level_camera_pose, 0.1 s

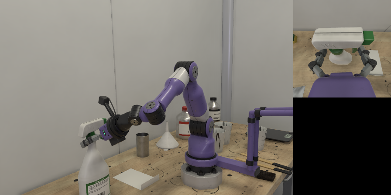R -176 271 776, -69 51 52, 60 0 80, 82. Camera 1372, -1 17 98, 100 3 0
R456568444431551552560500580082

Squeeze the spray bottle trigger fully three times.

R456568444431548554563503578082
